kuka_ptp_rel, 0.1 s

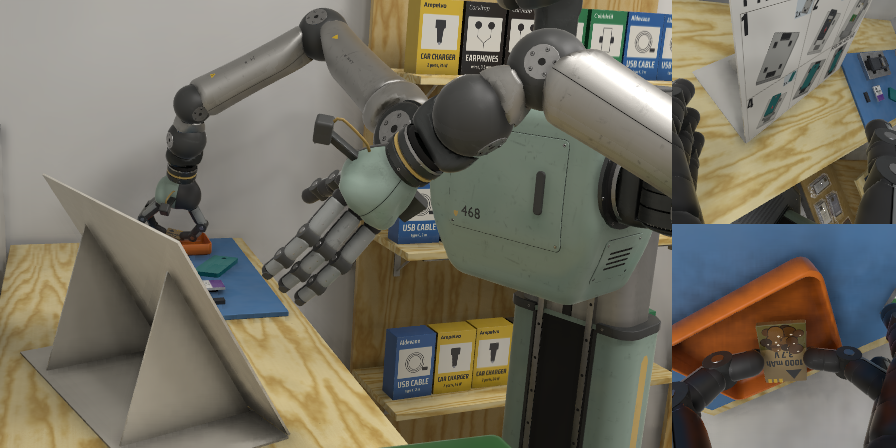R joints 24 123 -62 98 -54 5 127, 203 -787 40, -7 -35 -93, 72 -67 19, 27, tips 0 -24 129, 23 79 145, 0 21 130, -23 78 145. L joints 91 49 -60 117 -64 13 -139, 524 27 269, 26 -74 -63, -67 -60 43, 126, tips 0 76 145, 23 -74 147, 0 -74 147, -23 -74 147. Torso joints 675. Base. Camera 1088 706 493, -65 -72 -23, -75 66 5

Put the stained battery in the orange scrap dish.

R: PTP_REL {A1 0.07, A2 -0.28, A3 -0.47, A4 0.03, A5 0.39, A6 -0.34, A7 0.08}
R: GRIP(12.8)
